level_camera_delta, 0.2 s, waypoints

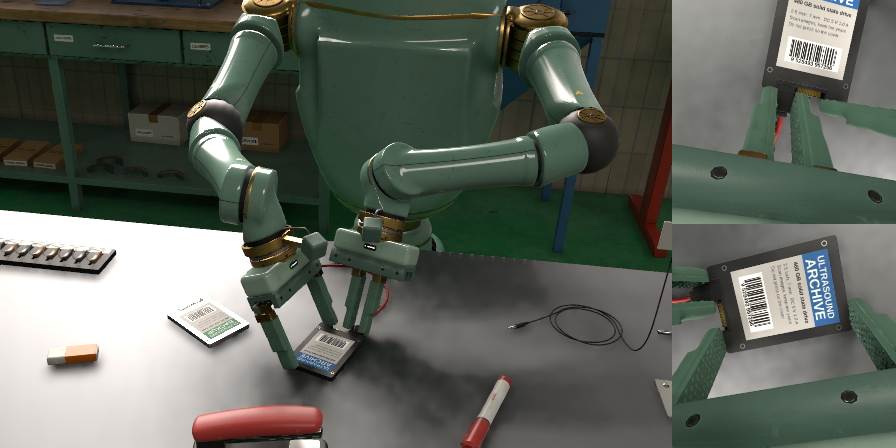R -23 579 786, 38 91 -19, -46 0 -89, 99. L 43 579 823, -22 88 -41, -88 0 47, 13. Camera 595, 1 46 89, 100 -2 0

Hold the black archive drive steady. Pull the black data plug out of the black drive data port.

R499500500500500500490 L503500507500500500487
